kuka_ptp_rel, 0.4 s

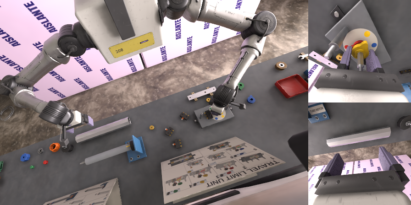R joints 5 76 -12 138 -104 96 -131, 316 -371 223, 0 0 -100, 0 -100 0, 94. L joints 53 61 -84 112 63 -73 99, 412 314 55, 0 1 -100, 70 -72 0, 40. Torso joints 446. Base. Camera 659 24 851, -46 -3 -89, 28 94 -18

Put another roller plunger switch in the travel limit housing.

L: PTP_REL {A1 0.33, A2 0.24, A3 0.27, A4 0.54, A5 0.35, A6 -0.55, A7 0.08}
L: GRIP(53.8)
